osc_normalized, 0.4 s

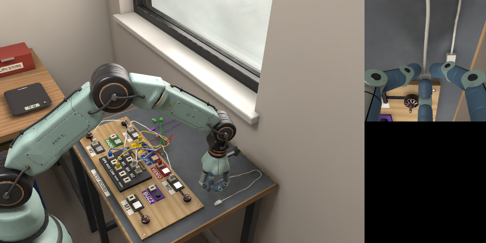R 420 -368 50, -7 2 -100, -76 -65 4, 12, tips 0 -14 146, 12 8 146, -11 7 145. Base. Camera -279 -744 934, 64 46 -61, 58 -81 0

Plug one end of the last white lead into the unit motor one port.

[0.047, 0.355, 0.255, -0.006, -0.082, 0.524, 1.00, 0.000, 0.008, -0.002, -0.005, -0.006, -0.004, 0.006, -0.001, 0.003, 0.000, 0.000, 0.000]
